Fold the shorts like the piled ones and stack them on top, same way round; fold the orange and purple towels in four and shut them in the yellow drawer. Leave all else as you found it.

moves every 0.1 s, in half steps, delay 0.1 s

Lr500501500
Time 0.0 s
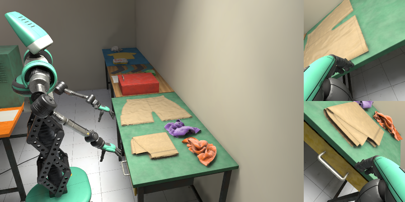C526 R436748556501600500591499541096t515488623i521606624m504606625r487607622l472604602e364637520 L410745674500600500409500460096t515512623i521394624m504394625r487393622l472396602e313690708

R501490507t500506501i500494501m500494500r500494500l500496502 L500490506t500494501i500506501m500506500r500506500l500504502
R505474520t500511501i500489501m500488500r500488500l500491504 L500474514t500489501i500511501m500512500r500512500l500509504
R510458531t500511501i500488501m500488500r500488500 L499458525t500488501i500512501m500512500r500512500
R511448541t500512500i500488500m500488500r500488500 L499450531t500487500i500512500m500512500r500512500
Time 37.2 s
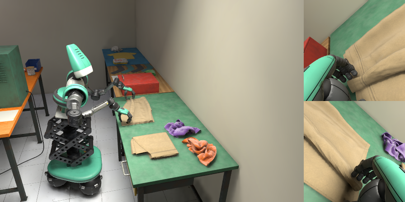C526 R447751682506600502597494523050t515514625i521579625m504579625r487580622l473582609e370703606 L449751792511599503403511477051t515486624i521420625m504421625r488420622l472418609e358755817

L499498499
hold
hold
R503488506500500503500t500497499i500503500m500503500r500503500l500503500 L503488497500500503500t500503500i500497500m500497500r500497500l500497500e514490503
R508478512498500504500t500492499i500509500m500509500r500509500l500508500 L506478492498500507500t500509500i500492500m500491500r500491500l500491499
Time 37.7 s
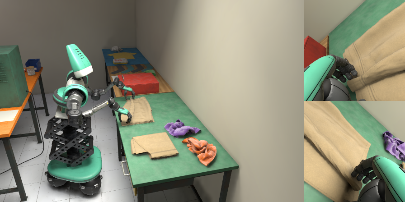C526 R447751682505600501597495523050t515514625i521579625m504579625r487580622l473582609e372702607 L449751792510599503403510477051t515486624i521420625m504420625r488420622l472418609e360754817

R515474519498500507500t500486500i500514500m500514500r500514500l500511499 L509474489498500510500t500514500i500487500m500486500r500486500l500488498
R519476523497500508500i500512500l500509498 L509476483497500511500t500512500i500489500l500490498
R520484530498500507500m500507500l500505498 L511484479497500508500
R520494536500500506500l500503499 L509494475498500507500
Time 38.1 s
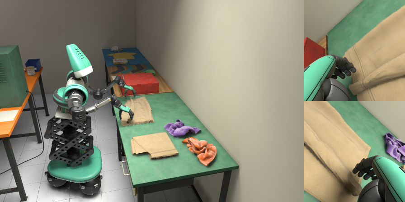C526 R451745687500600500597500523078t515501624i521593625m504593625r487593622l472593608e381693610 L451745789503600501403503477077t515499624i521407625m504407625r488406622l472405607e368750815

R518500543498500504500r500501500 L509500472498500507500m500499500
R520500547498500504500 L511500468498500504500
R520500550 L511500468498500504500
R517500550500500503500 L508500468498500507500
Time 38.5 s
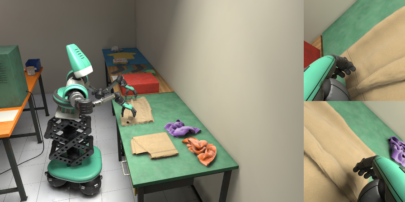C526 R455745696496600499597504523080t515500625i521594625m504594625r487595622l472596607e393682618 L453745782499600500403499476080t515501624i521406625m504406625r488406622l472406607e372749810

R514500550498500504500 L508500468498500507500e520484492
R511500547500500506500 L508500471500500506500e518478505
R507500540 L506500475498500504500e517480506
R505502531500500503500 L505502479497500506500e514484503
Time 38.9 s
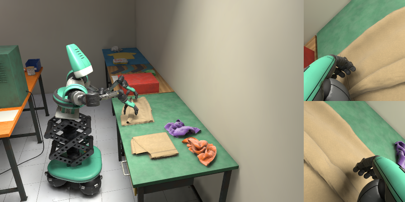C526 R457746707493600498597508523080t515500625i521594625m504594625r487595622l472596607e401676627 L454746776494600499403494477080t515501624i521406625m504406625r488406622l472406607e377745809

R501514521 L503514486e505490509
R498526516 L502524490e496500507
R497530508 L500530494e491510503
R498524504 L502526496e492510500
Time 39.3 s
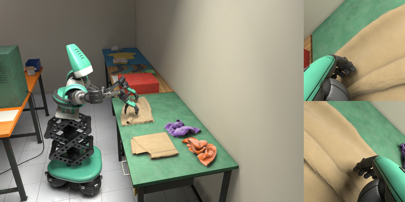C526 R458750711492600498597509523080t515500625i521594625m504594625r487595622l472596607e405675631 L455749773492600498403491477080t515501624i521406625m504406625r488406622l472406607e376745811

R499514501 L500516497
hold
hold
hold
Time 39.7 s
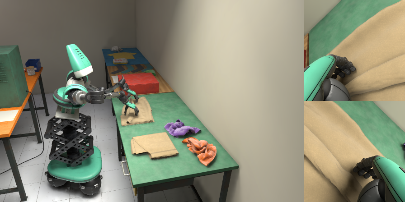C526 R458752712492600498597509523080t515500625i521594625m504594625r487595622l472596607e405676632 L455752772492600498403492477080t515501624i521406625m504406625r488406622l472406607e376745811

R493498498 L493498498
R486498497499500501500 L486498497
R479498495 L480498497
R476498495500500503500 L476500495
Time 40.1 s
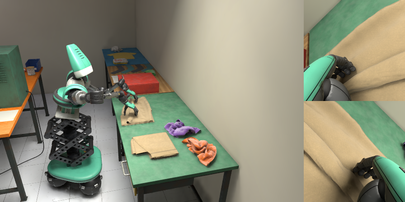C526 R454752711491600497597509523080t515500625i521594625m504594625r487595622l472596607e405676631 L452752772492600498403492477080t515501624i521406625m504406625r488406622l472406607e375746811

R476498495 L475500494
R475498494500500503500 L475500494
R475498494 L475500494
R475500494500500503500e491510487 L473498495
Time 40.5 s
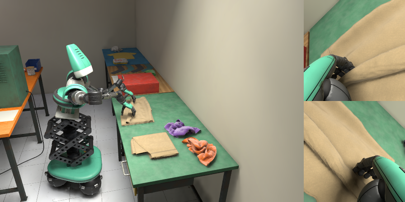C526 R450752710490599498597511523080t515500625i521594625m504594625r487595622l472596607e402676628 L447752770492600498403492477080t515501624i521406625m504406625r488406622l472406607e372748812

R475500494498500504500 L473498495
R475498494 L475500494
R475496496 L475498494
R475498494500500503500 L475498494
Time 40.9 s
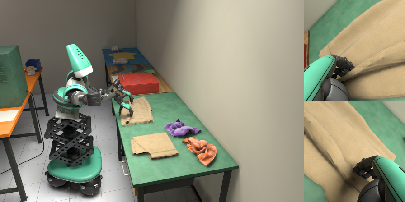C526 R444751709488599497596512523080t515500625i521594625m504594625r487595622l472596607e400677626 L442752769492600498403492477080t515501624i521406625m504406625r488406622l472406607e370750812

R475500494 L475500494
R475500494500500503500 L475500494
R475498494 L476500495
R475498494498500504500 L476498495
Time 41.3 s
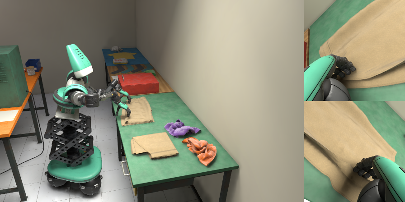C526 R439751707486599497596514523080t515500625i521594625m504595625r487595622l472596607e398679623 L437752768492600498403492477080t515501624i521406625m504406625r488406622l472406607e368752812

R475498494 L475500494
R473500495 L475500494
R473500495499500501500 L475498494
R476500495 L475498494e491500505
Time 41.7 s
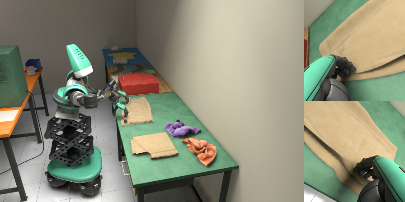C526 R433751706485599496596516523080t515500625i521594625m504595625r487595622l472596607e396679621 L431752767492600498403492477080t515501624i521406625m504406625r488406622l472406607e366753813

R482498495500500503500 L479500495e494494511
R486498497 L486500497e500492514
Le503494509
L499500499
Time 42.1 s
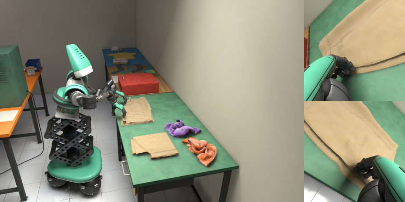C526 R430751705484599496596517523080t515500625i521594625m504595625r487595622l472596607e394680620 L428752766492600498403492476080t515501624i521406625m504406625r488406622l472406607e365752815

hold
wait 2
Rr501500499
R502500496
R503502489 L501496501
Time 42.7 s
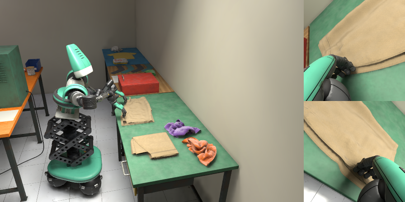C526 R430751705483599496596517523080t515500625i521594625m504595625r488595621l472596607e394680620 L428752766492600498403491477080t515501624i521406625m504406625r488406622l472406607e365752815

R506500480 L501492501e508490509
R508500473r499500500 L503490500e511484512
R509500469r499500501 L504490502e511484512
R509500469 L504490502e510486507
